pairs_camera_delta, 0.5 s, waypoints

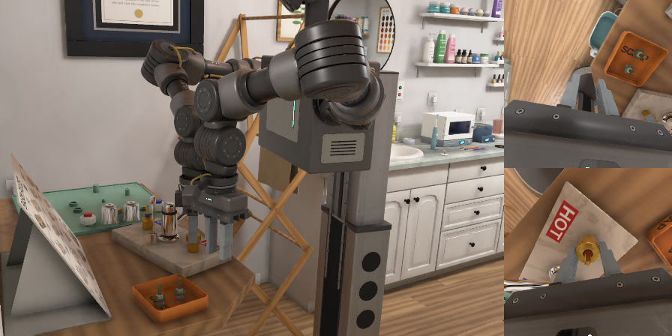R -147 168 1258, -3 97 24, 7 24 -97, 36. L -65 157 964, -3 97 24, -71 -19 68, 28. Base. Camera 550, 3 -97 -24

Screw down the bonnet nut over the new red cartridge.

R: position x=+0 y=+0 z=+0 rotation rx=-0.9 ry=+26.1 rz=+6.6 grip=-10 | L: position x=+0 y=+0 z=+0 grip=+1
